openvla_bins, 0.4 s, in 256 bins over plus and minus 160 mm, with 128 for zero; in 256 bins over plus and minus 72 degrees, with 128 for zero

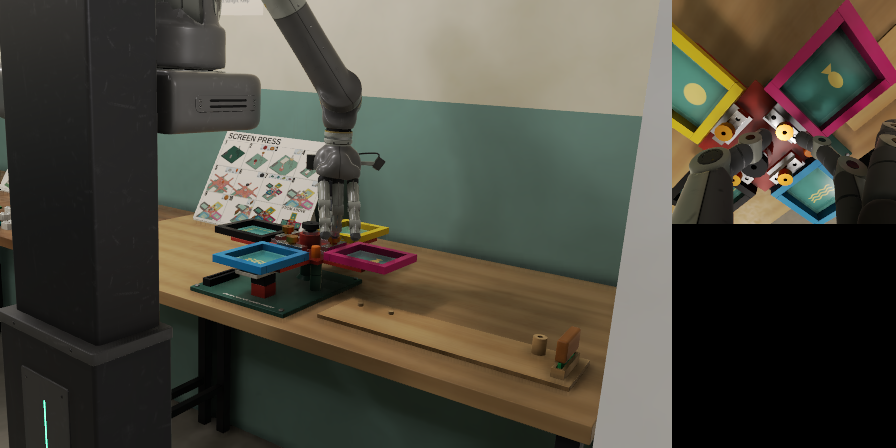R -4 3 1436, -5 97 23, 10 23 -97, 31, tips 0 -28 176, 30 123 159, 0 26 178, -30 125 157. Base. Camera 1267, 5 -97 -22

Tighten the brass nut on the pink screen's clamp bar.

129 128 128 132 44 108 52 128 128 128 128 128 128 128 128 128 128 128 128 128 128 128
